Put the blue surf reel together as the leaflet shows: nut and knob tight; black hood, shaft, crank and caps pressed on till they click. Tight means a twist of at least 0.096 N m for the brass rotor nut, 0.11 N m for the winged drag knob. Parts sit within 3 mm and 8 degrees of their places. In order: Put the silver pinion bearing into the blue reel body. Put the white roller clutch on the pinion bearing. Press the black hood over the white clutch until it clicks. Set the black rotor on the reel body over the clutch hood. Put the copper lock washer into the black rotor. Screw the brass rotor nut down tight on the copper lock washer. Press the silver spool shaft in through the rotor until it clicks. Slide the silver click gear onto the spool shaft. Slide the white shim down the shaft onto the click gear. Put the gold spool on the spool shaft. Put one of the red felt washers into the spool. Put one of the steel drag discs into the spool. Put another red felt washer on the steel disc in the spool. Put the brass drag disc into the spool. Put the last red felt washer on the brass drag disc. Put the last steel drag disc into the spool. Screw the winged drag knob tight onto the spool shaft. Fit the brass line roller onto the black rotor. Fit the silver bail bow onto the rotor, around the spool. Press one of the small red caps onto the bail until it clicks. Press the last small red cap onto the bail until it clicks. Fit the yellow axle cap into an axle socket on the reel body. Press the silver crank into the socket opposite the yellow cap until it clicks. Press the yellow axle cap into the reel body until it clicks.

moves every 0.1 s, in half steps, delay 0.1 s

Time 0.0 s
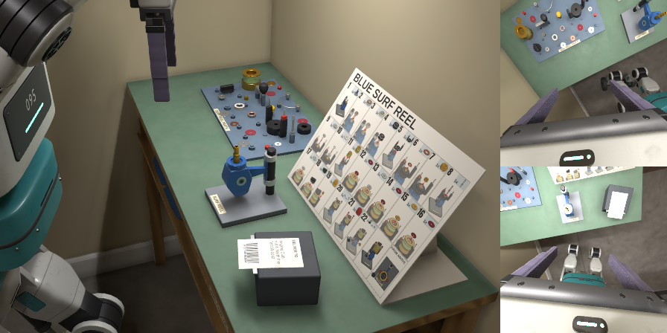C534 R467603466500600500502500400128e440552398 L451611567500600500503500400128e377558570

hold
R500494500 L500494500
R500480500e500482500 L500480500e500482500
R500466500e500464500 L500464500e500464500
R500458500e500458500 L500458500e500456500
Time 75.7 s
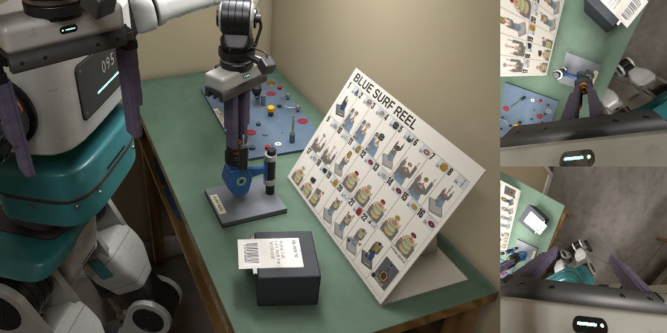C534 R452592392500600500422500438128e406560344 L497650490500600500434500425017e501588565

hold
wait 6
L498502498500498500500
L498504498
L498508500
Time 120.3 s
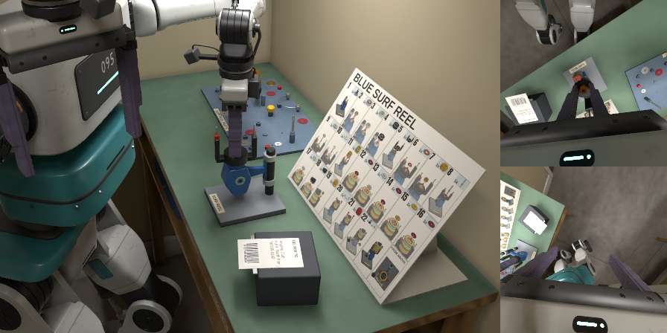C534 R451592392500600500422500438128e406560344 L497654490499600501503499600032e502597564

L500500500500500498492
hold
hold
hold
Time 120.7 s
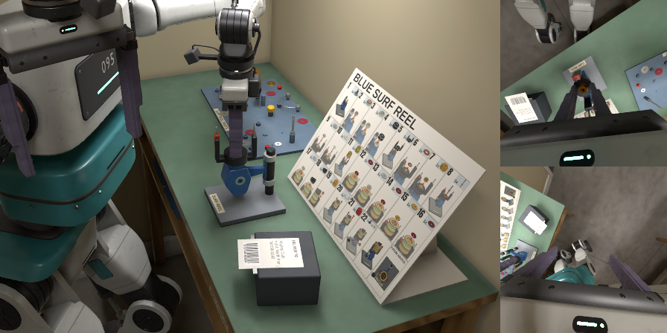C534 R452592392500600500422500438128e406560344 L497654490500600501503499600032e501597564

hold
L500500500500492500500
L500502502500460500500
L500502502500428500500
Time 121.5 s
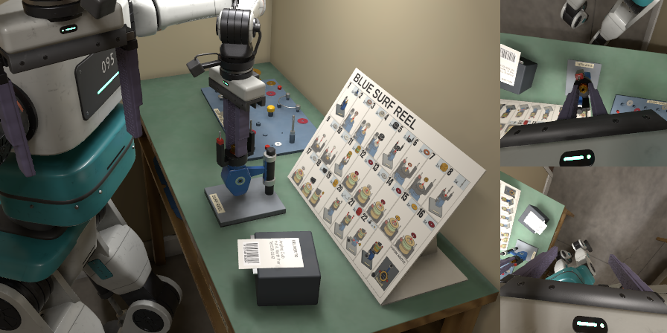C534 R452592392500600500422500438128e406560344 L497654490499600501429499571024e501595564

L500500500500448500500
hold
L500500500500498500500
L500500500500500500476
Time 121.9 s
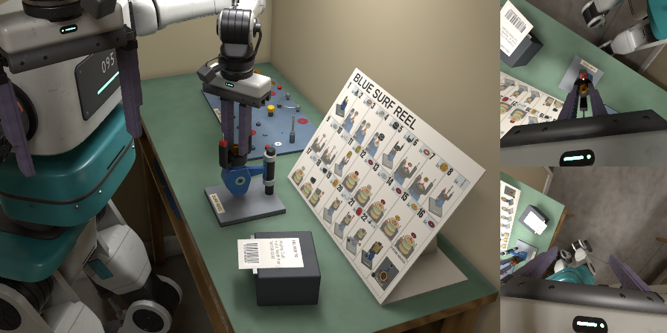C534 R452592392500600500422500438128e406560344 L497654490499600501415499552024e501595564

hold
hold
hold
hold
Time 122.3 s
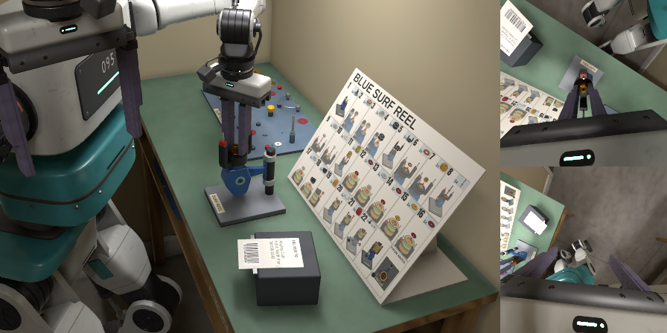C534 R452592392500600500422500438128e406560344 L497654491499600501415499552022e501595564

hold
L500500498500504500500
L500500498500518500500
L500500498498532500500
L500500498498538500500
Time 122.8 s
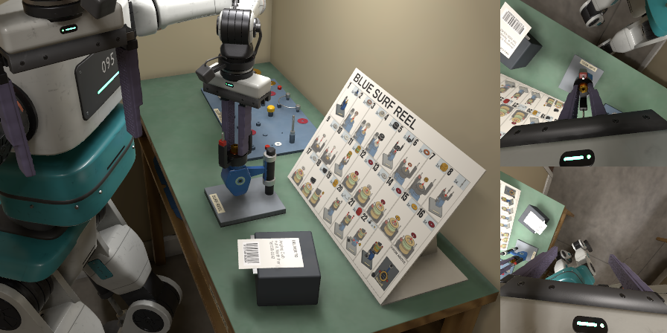C534 R452592392500600500422500438128e406560344 L497654491499600502418499557022e501595564

L500500498500540500500
L500500498500542500500
L500500498498542500500
L498500498498542502500
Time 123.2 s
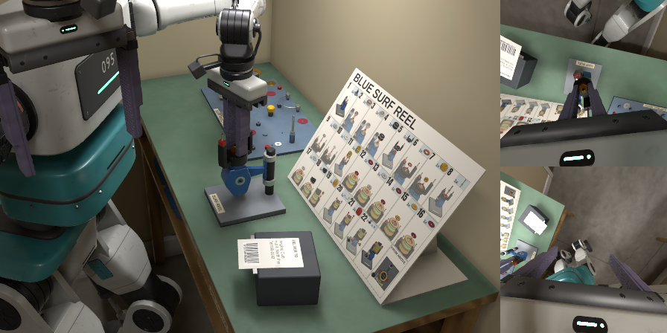C534 R452592392500600500422500438128e406560344 L497654490500600501443499582022e501596564

L498500500500542502500
L498500500500542500500
L498500500500542500500
L498500500500540502500e500496500
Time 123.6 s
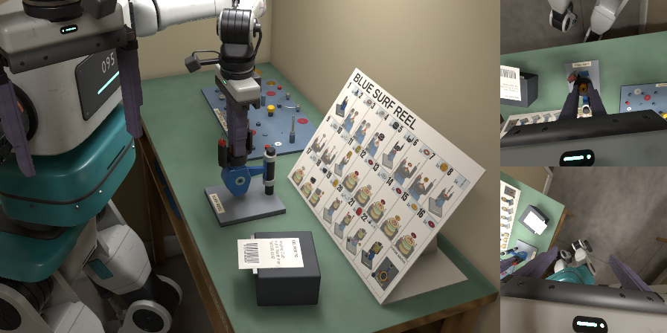C534 R452592392500600500422500438128e406560344 L497654490500600501472499596022e502597564

L496502501500540502500
L496502501500542502500
L496500503500542502500
L496500503500542502500
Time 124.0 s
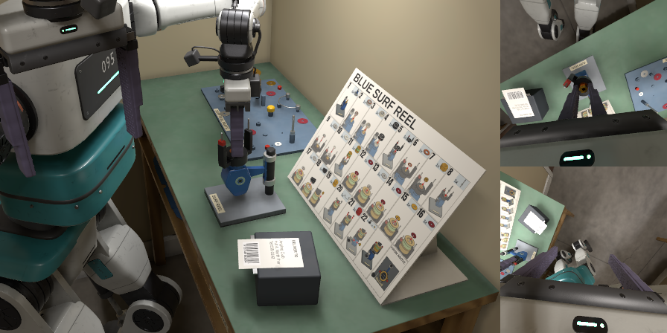C534 R452592392500600500422500438128e406560344 L497654490500600501504499600022e502597564

L496500503500542502500
L496500503500542502500
L497502505500542502500
L497502505502540502500
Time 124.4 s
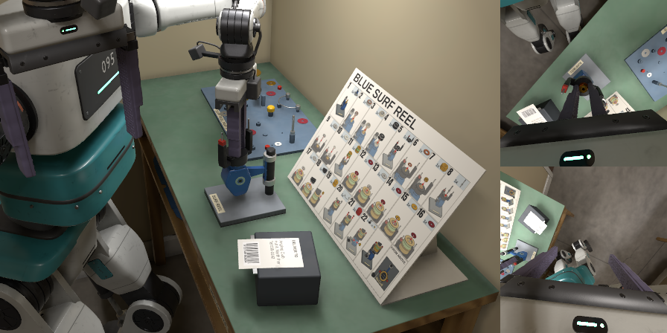C534 R452592392500600500422500438128e406560344 L497654490500600500532500595022e502598564

L497502505502540502500
L497500505502542502500
L497500507502540502500e500496502
L497502507502530502500
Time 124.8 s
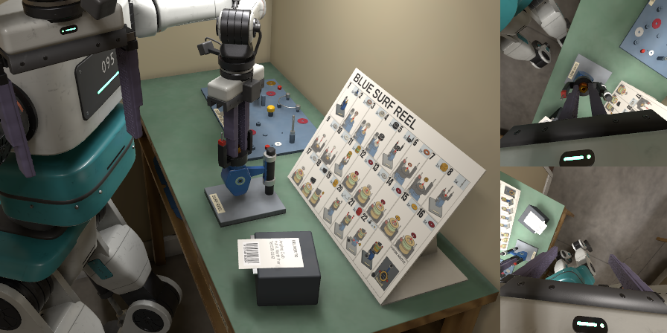C534 R452592392500600500422500438128e406560344 L497654490500600500560500580022e502599564

L497502507502518502500
L497502507502514502500
L497502507502514502500
L499500506502512502500
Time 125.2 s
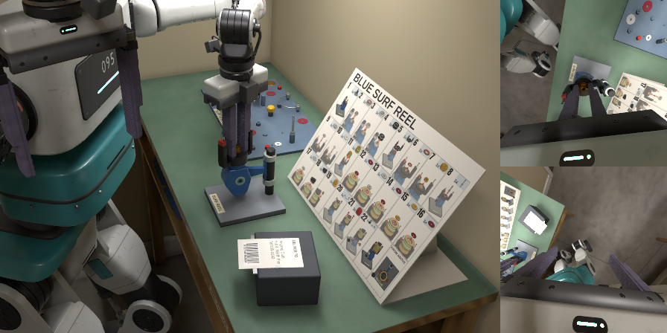C534 R452592392500600500422500438128e406560344 L497654490500600500573500568022e502598564

L499500506502514502500
L499500506502526500500
L500502508502536500500
L500502508502540502500
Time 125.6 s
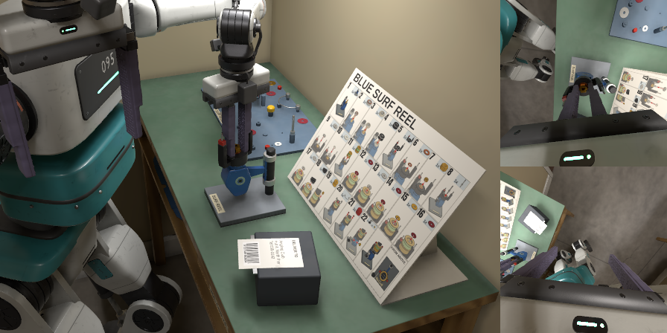C534 R452592392500600500422500438128e406560344 L497654489500600500583500556022e502599564

L500502508502540502500
L500502508502542500500
L500500508504538499500
L502500508504522501500
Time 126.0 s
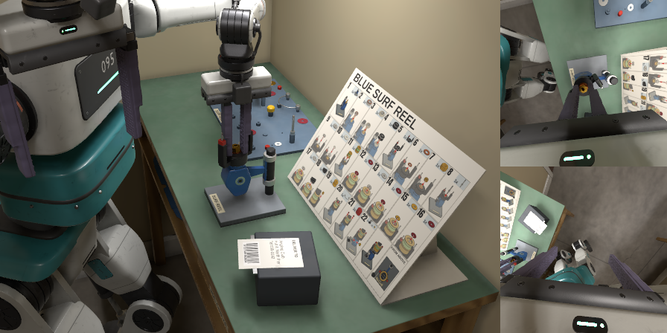C534 R452592391500600500422500438128e406560344 L497654489500600499597500524022e502600564

hold
L502502508502500500500
hold
L500500500500500500500
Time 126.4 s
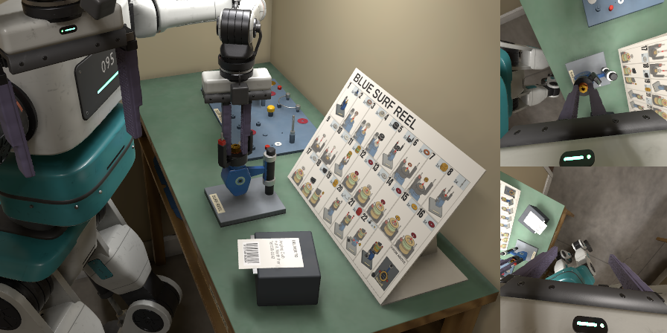C534 R451592392500600500422500438128e406560344 L497654489499600500598501517022e502600564

hold
hold
hold
L500500502500500500510
hold
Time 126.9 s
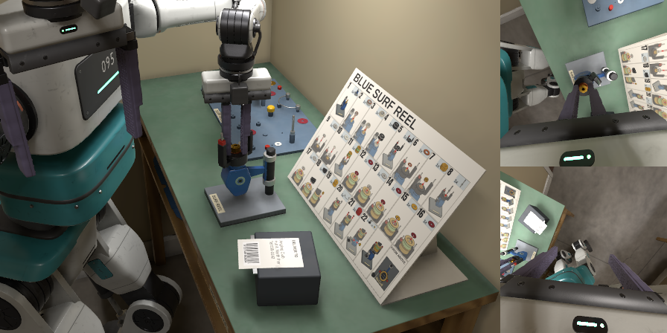C534 R452592392500600500422500438128e406560344 L497654489499600500599501517022e502600563

L500500502500496500500
L501500504504464499500
L501502506504424499500
L501502506502402500491
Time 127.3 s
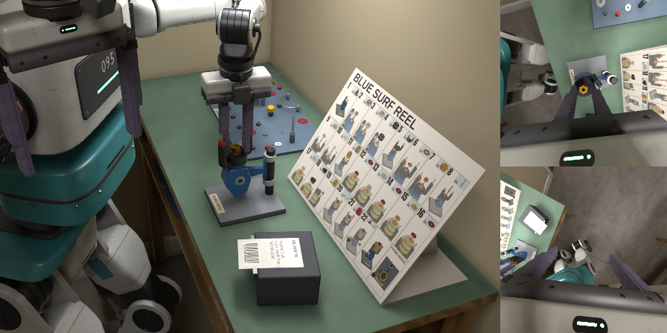C534 R451592392500600500422500438128e406560344 L497654490499600501589500545032e502599563

L501502504500398498500
L500502502502398498500e500488502
L500502500502398500500
L500502498500400500500
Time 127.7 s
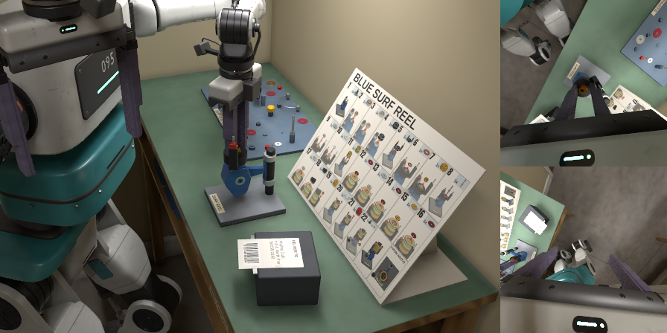C534 R451592392500600500422500438128e406560344 L497654490499600501540499592024e502598564

L502502502500400498500
L502502502502398498500
L500500502502398500500
L500500502500398500500e498492500
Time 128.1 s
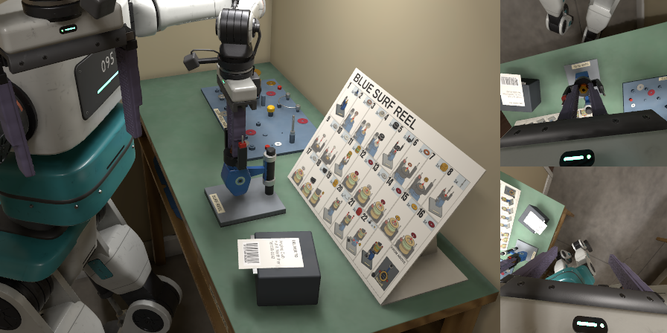C534 R451592392500600500422500438128e406560344 L497654490499600501455499589024e502598564

L500502502500398498500
L500502500502400498500
L500502500502400500500
L502502500500398500500e498490502
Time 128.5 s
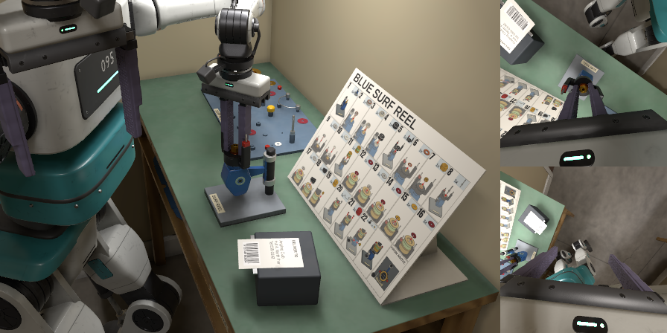C534 R451592392500600500422500438128e406559343 L497654491500600501409500541024e501597564

L502502500500400500500
L502502500500434500500
L502502500500476500500
hold
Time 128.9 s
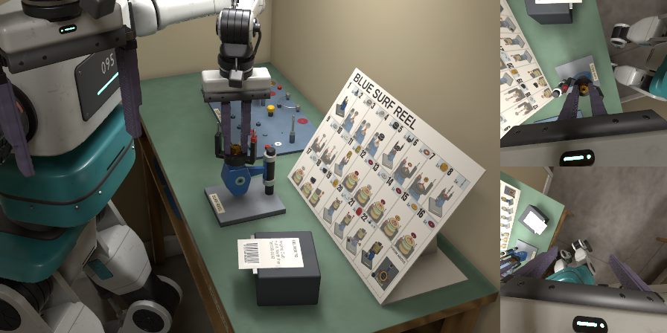C534 R451591392500600500422500438128e406560344 L497654491499600501401499483024e501595564

L502502500500500498476
hold
hold
hold
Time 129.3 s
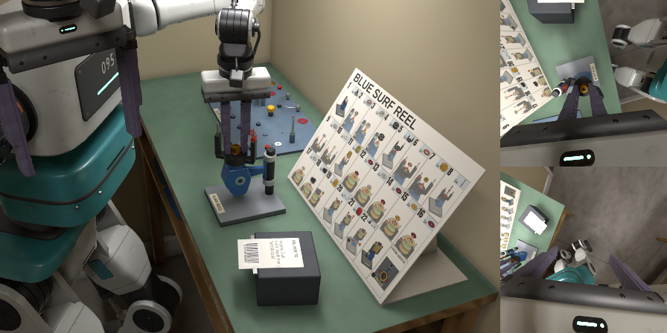C534 R451592392500600500422500438128e406560344 L497654491500600501402500482024e501595565

hold
hold
L502502500500504500500
L502500500500526500500
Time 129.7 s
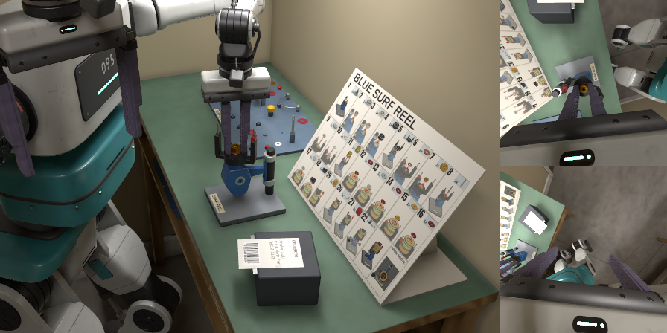C534 R451592392500600500422500438128e406560344 L497654491499600501402500483022e501595565

L502500500500556500500
L502502500500572500500
L502502500500574500500
L502502500500574500500e501502496
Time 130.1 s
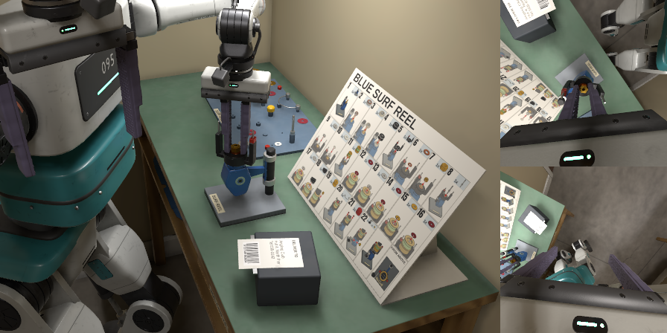C534 R451592392500600500422500438128e406560344 L497654491500600501403499525022e501596564

L500502500500574500500
L500502500500574500500
L500502500500574502500
L500502500500572502500
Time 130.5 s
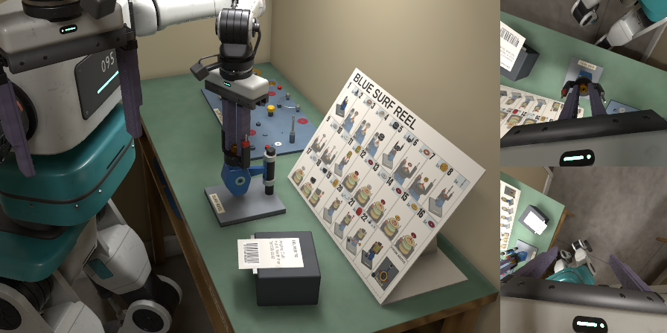C534 R452592392500600500422500438128e406560344 L497654490500600501438499578022e502597564

L498502500500572502500e500498498
L498502500500574502500
L498502500500574500500
L498502502498574500500
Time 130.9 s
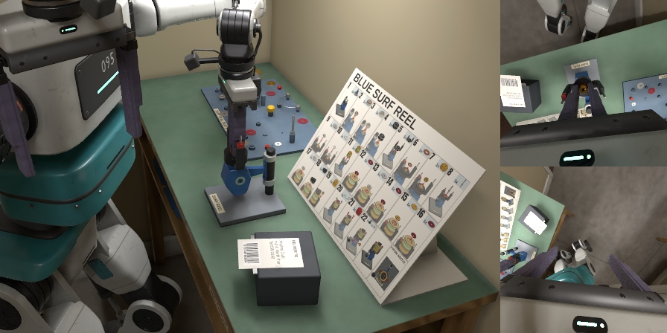C534 R452592392500600500422500438128e406560344 L497654490500600501489499599022e502598564

L498502502500574502500
L498502502502574502500
L498502502500574502500
L499502504500572502500e499498504
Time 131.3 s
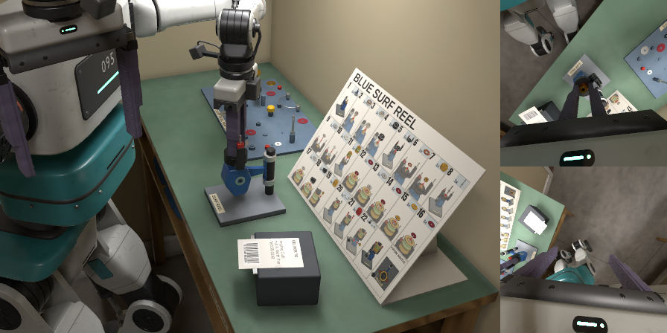C534 R452592392500600500422500438128e406560344 L497654490500600501545500589022e502599564

L499502504500572502500
L499502504502574502500
L499502506502574500500
L499502506502572500500
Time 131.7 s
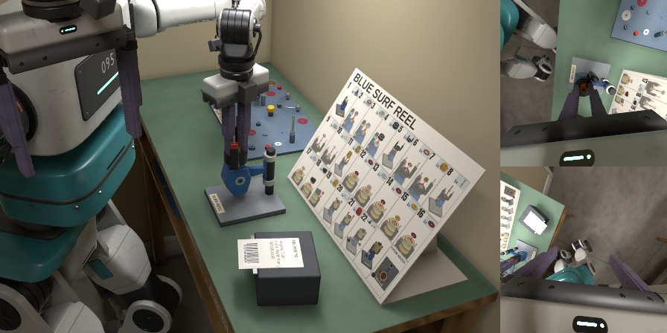C534 R451592391500600500422500438128e406560344 L497654490500600500586500551022e502599564

L499502506502570502500
L501502506502546502500
L501502506502516502500
L502502508502502500500
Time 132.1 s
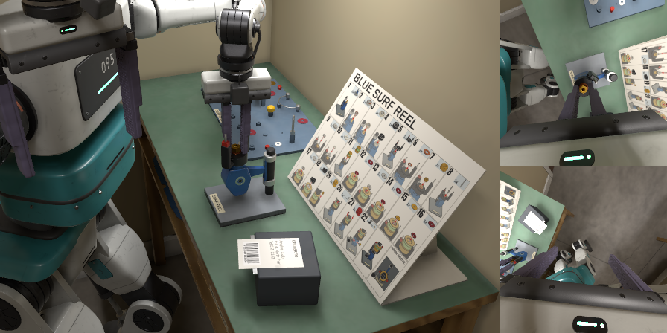C534 R451592392500600500422500438128e406560344 L497654490499600500598501519022e502600563

L502502508502500500500
hold
L500500502500500500500
hold
hold
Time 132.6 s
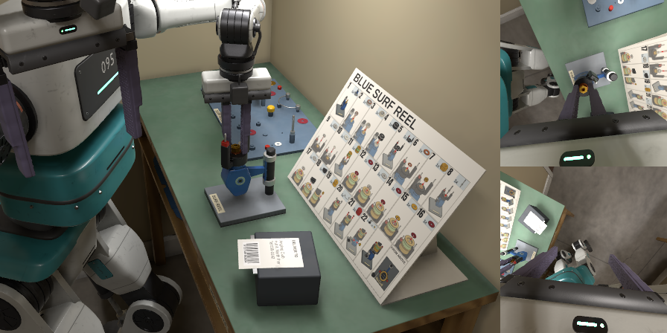C534 R452592392500600500422500438128e406560344 L497654490499600499599501517022e502600564

hold
L500500500500500500500
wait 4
L500500500500500500510
hold
L500500502502478500500
L501502506504436499500
L501502506502408500500
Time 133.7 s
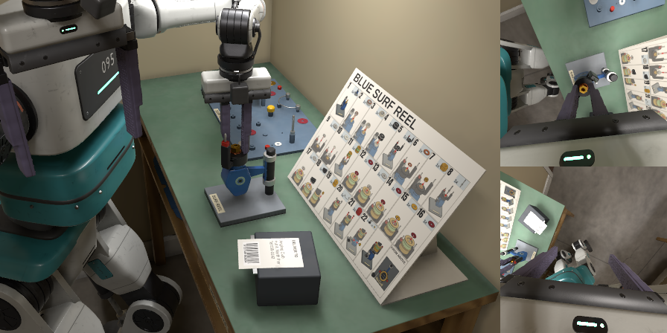C534 R452592392500600500422500438128e406560344 L497654490500600500595500531032e502600563

L501502504502400500492
L500502502502398500500e500492502
L500502500500398498500
L500502500500398498500
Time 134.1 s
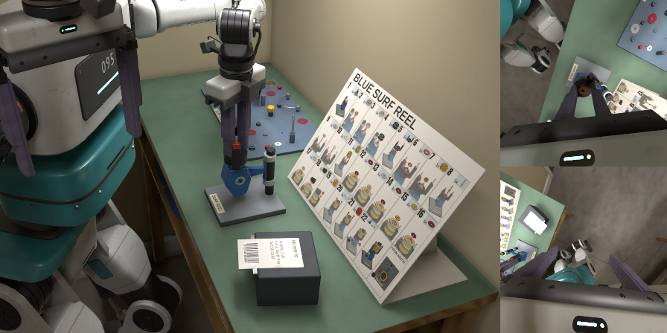C534 R451592392500600500422500438128e406560344 L497654490499600501555499583032e502599564

L502502502502400500500
L502502502502400500500
L500502500502398498500e502492502
L500502500500398498500
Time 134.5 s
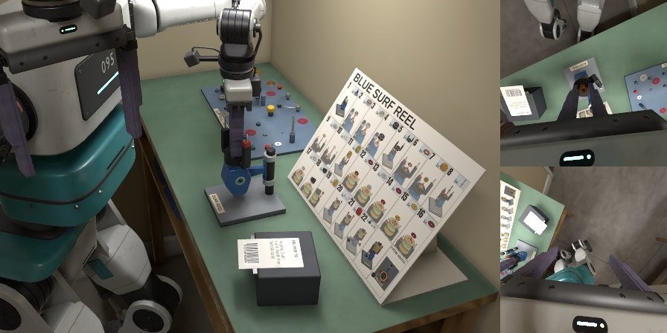C534 R451592392500600500422500438128e406560344 L497654490500600501471499596024e502598564

L500502500500400500500
L500502500500400500500
L500502500502398500500e500488500
L500502500502398500500
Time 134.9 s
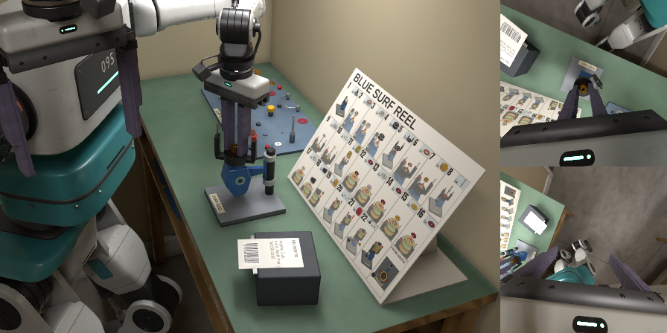C534 R451592392500600500422500438128e406560344 L497654490500600501412499547024e501597564

L502502500500398498500
L502502500500418498500
L502502500500460500500
hold
